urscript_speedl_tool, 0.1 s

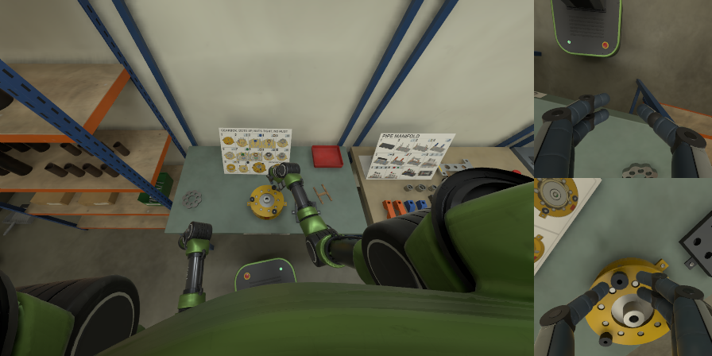R 48 893 466, 0 100 -1, 74 -1 -68, 35, tips 0 -27 146, 12 25 147, -12 25 147. L -321 898 140, 0 100 0, -98 0 -17, 35, tips 0 27 146, 12 -25 147, -12 -25 147. Base. Head -11 60. Camera 1828, 0 87 50, 100 0 0

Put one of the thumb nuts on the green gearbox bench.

speedl(in_tool([0.000, -0.008, -0.003, -0.03, 0.06, 0.45]), a=5) # right
rq_move(184) # right
set_thumb([0.000, 0.000, 0.000]) # right
set_index([0.000, 0.000, 0.000]) # right
set_middle([0.000, 0.000, 0.000]) # right
speedl(in_tool([0.000, 0.000, 0.000, 0.00, 0.00, 0.00]), a=5) # left
rq_move(185) # left
set_thumb([0.000, 0.000, 0.000]) # left
set_index([0.000, 0.000, 0.000]) # left
set_middle([0.000, 0.000, 0.000]) # left
set_base([0.000, 0.000, 0.00])
set_head([0.00, 0.00])
